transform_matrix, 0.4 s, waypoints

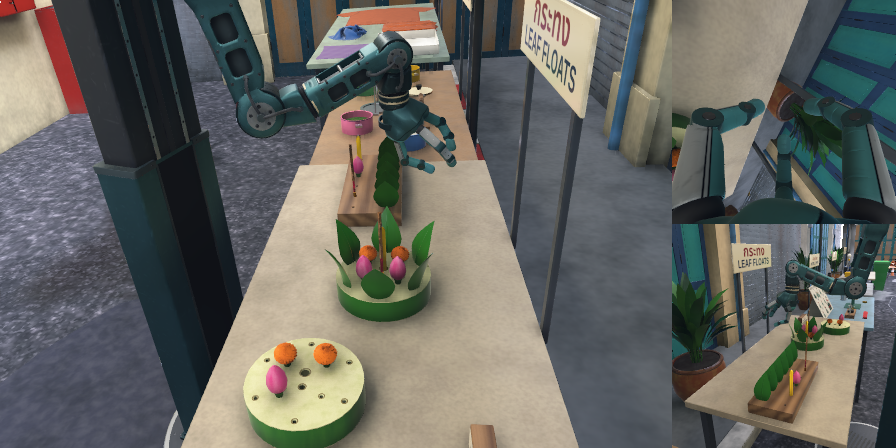R 434 226 192, 60 26 -76, 75 13 64, 54, tips 0 -35 152, 31 18 153, -30 18 153. Base. Camera 690 -760 629, -40 77 -50, 90 42 -8
matrix: -0.261 0.755 0.602 0.434 0.958 0.126 0.258 0.226 0.118 0.644 -0.756 0.192; gripper: 0.054; thumb: 0.000 -0.035 0.152; index: 0.031 0.018 0.153; middle: -0.030 0.018 0.153
base: 0.000 0.000 0.000

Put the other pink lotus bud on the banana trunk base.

matrix: -0.085 0.889 0.451 0.331 0.981 -0.003 0.192 0.327 0.172 0.459 -0.872 0.174; middle: -0.031 0.018 0.153
